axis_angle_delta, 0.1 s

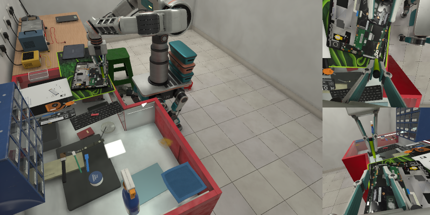R 521 111 898, 10 95 -30, 99 -10 3, 42. L 533 250 924, 0 0 -100, -98 18 0, 13. Camera 670 1339 1595, -33 -65 -68, -90 43 3

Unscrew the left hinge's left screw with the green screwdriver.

right position: 0.0 0.0 0.0
left position: 0.0 -0.1 0.0; rotation: 0.00 0.00 -1.00 32.7; gripper: 0.0
